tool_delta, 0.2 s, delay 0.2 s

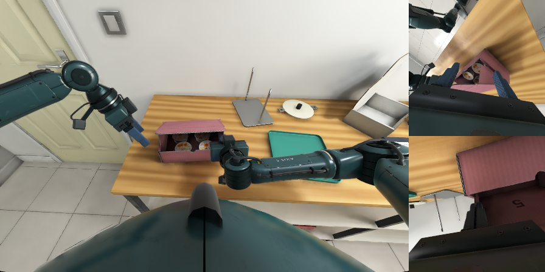R 67 430 368, -6 43 90, -100 0 -6, 2. L -195 364 324, 39 92 -3, -49 24 84, 77. Base. Head 0 49. Camera 535, 0 75 66, 100 0 0

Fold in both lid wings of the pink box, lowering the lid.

R501500501500501500498 L451474501516529541525 B500500500
